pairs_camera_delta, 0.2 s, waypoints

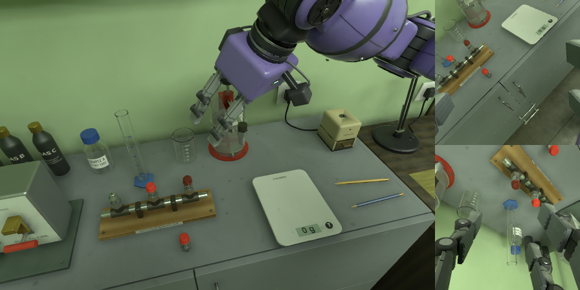R 6 -50 478, -38 51 77, -67 42 -61, 64. L -25 165 198, 24 -2 97, 92 32 -22, 128. Camera 1456, -3 -75 -66

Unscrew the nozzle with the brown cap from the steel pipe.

R: position x=-39 y=+39 z=+13 rotation rx=-16.5 ry=+22.7 rz=+28.8 | L: position x=+0 y=+0 z=+0 rotation rx=+0.1 ry=+0.1 rz=+0.0
